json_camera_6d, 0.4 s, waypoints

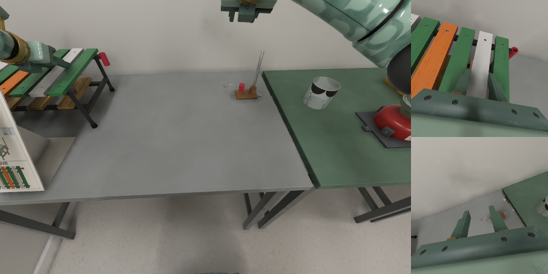R 97 -319 445, 8 -22 97, 99 9 -6, 43. L -479 -233 546, -3 -12 99, 100 -4 3, 39. Base. Camera 457, 0 -63 -78
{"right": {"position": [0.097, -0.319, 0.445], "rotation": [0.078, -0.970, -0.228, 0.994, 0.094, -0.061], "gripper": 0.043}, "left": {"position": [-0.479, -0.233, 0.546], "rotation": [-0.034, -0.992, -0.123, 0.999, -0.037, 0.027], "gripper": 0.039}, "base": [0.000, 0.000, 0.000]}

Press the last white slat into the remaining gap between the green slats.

{"right": {"position": [0.096, -0.320, 0.447], "rotation": [0.084, -0.970, -0.227, 0.992, 0.103, -0.070], "gripper": 0.043}, "left": {"position": [-0.479, -0.220, 0.563], "rotation": [-0.032, -0.995, -0.096, 0.999, -0.034, 0.027], "gripper": 0.029}, "base": [0.000, 0.000, -0.001]}
